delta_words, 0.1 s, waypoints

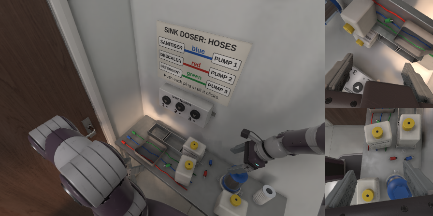R 292 615 315, -47 87 18, 40 2 92, 87. L -131 718 347, 70 55 45, -70 43 57, 94. Base. Camera 936, 0 70 71, 100 0 0

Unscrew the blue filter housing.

R right 32 down 28 away 7 tipnear 4 ccw 7 tipright 11 close 3 L near 1 B500500501
